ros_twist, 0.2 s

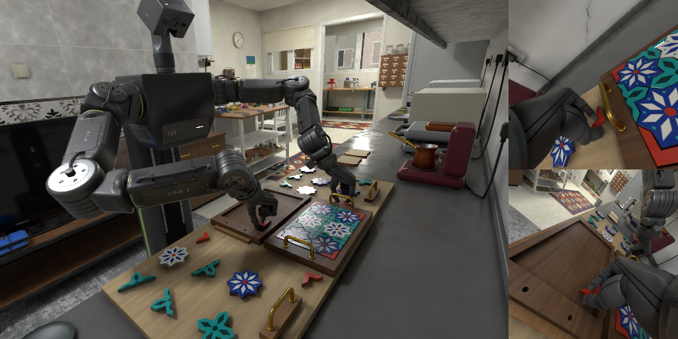R 487 -86 939, -2 0 -100, 6 100 0, 1, tips 12 29 105, 13 49 106, 5 37 58, -8 34 52, -18 34 46. L 612 165 930, 0 0 -100, -96 -27 0, 5, tips 13 -27 104, 13 -51 105, 5 -36 62, -8 -34 56, -18 -33 50. Base. Camera 844 -537 1294, -59 73 -34, 79 61 -5

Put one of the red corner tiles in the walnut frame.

right_twist: {linear: {x: 0.000, y: 0.000, z: 0.000}, angular: {x: 0.00, y: 0.00, z: 0.00}}
right_gripper: {position: 0.004}
right_thumb: {thumb_x: 0.002, thumb_y: -0.012, thumb_z: 0.001}
right_index: {index_x: -0.002, index_y: 0.015, index_z: 0.001}
right_middle: {middle_x: 0.000, middle_y: 0.000, middle_z: 0.000}
right_ring: {ring_x: 0.000, ring_y: 0.000, ring_z: 0.000}
right_little: {little_x: 0.000, little_y: 0.000, little_z: 0.000}
left_twist: {linear: {x: 0.001, y: -0.002, z: -0.003}, angular: {x: 0.00, y: 0.00, z: 0.00}}
left_gripper: {position: 0.000}
left_thumb: {thumb_x: 0.000, thumb_y: -0.013, thumb_z: 0.000}
left_index: {index_x: 0.000, index_y: 0.016, index_z: 0.001}
left_middle: {middle_x: 0.000, middle_y: 0.000, middle_z: 0.000}
left_ring: {ring_x: 0.000, ring_y: 0.000, ring_z: 0.000}
left_little: {little_x: 0.000, little_y: 0.000, little_z: 0.000}
cmd_vel: {linear: {x: 0.000, y: 0.000}, angular: {z: 0.00}}
